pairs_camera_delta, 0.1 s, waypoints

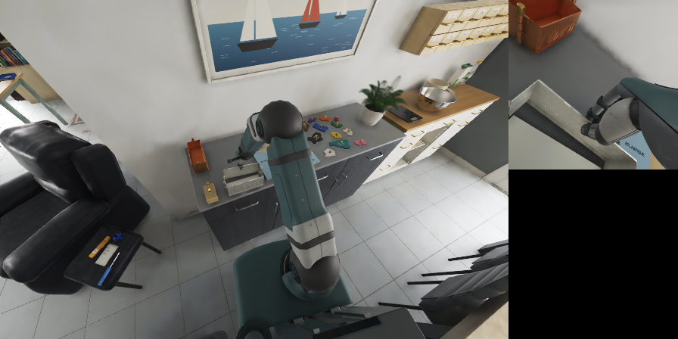R -75 -15 940, -1 72 69, -29 -66 69, 0, tips 15 39 124, 21 51 125, 5 52 124. Base. Head -12 52. Camera 809, 0 -62 -78

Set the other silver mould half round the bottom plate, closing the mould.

position x=-1 y=+4 z=+4 rotation rx=+0.0 ry=-0.1 rz=+0.0 thumb thumb_x=+1 thumb_y=+12 thumb_z=-4 index index_x=+0 index_y=-9 index_z=-4 middle middle_x=+0 middle_y=-4 middle_z=-2 | base forward=+1 left=+0 turn_left=+0.0
